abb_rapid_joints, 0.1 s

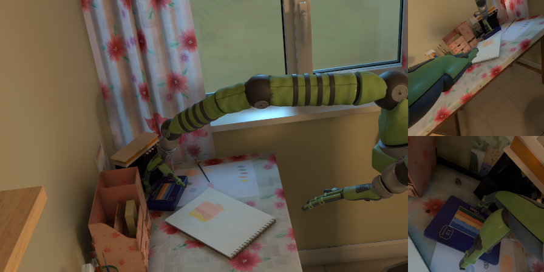R joints 38 65 -49 51 46 35 -17, 506 -875 33, -10 19 -98, 48 -85 -22, 118, tips 15 -27 141, 23 111 144, 6 110 144. L joints -3 66 41 131 -153 45 103, 385 -188 119, 10 -19 -98, -47 86 -21, 31, tips 63 -122 85, 27 -162 112, 4 -174 118. Torso joints 508. Camera 1421 435 1125, -57 -66 -49, -70 70 -14
T_ROB_R: MoveAbsJ [37.6,64.8,-48.6,51.2,46.0,35.4,-17.0], vmax, fine, tool0;
T_ROB_R: g_MoveTo 118.1;
T_ROB_R: Set_thumb [14.9,-27.3,141.0];
T_ROB_R: Set_index [23.1,110.7,144.0];
T_ROB_R: Set_middle [6.3,110.0,143.9];
T_ROB_L: MoveAbsJ [-2.7,66.0,40.9,131.0,-153.4,44.7,102.5], vmax, fine, tool0;
T_ROB_L: g_MoveTo 31.1;
T_ROB_L: Set_thumb [62.6,-122.1,84.8];
T_ROB_L: Set_index [27.1,-162.4,112.2];
T_ROB_L: Set_middle [4.1,-173.9,118.4];
Set_torso [508.2];

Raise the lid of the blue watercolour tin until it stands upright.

T_ROB_R: MoveAbsJ [35.8,61.3,-45.5,59.1,48.3,25.8,-22.8], vmax, fine, tool0;
T_ROB_R: g_MoveTo 118.0;
T_ROB_R: Set_thumb [15.2,-26.6,142.0];
T_ROB_R: Set_middle [6.2,109.3,143.9];
T_ROB_L: g_MoveTo 31.4;
T_ROB_L: Set_thumb [62.4,-122.2,84.8];
T_ROB_L: Set_index [27.0,-162.5,112.2];
T_ROB_L: Set_middle [4.0,-174.1,118.1];
